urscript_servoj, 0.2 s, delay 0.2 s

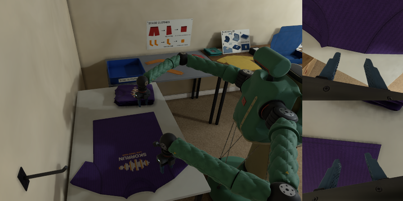R joints 95 42 -96 91 -86 88 -71, 862 -223 106, -1 0 -100, -87 -50 1, 52. L joints 98 63 -98 108 93 -88 -15, 739 390 109, 0 0 -100, -86 -51 0, 51. Torso joints 535. Base. Camera 857 1110 1068, -4 -82 -57, -100 4 0
servoj([1.6654, 0.7284, -1.6751, 1.5871, -1.5063, 1.5282, -1.2394]) # right
rq_move(135) # right
servoj([1.7067, 1.1065, -1.7030, 1.8796, 1.6198, -1.5353, -0.2636]) # left
rq_move(136) # left
set_torso([0.535])
set_base([0.000, 0.000, 0.0000])

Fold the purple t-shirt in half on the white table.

servoj([1.6213, 0.7083, -1.6900, 1.5538, -1.5342, 1.4772, -1.0551]) # right
servoj([1.6709, 1.0885, -1.7412, 1.8394, 1.5873, -1.4708, -0.4970]) # left
set_torso([0.534])
set_base([0.000, 0.000, -0.0001])
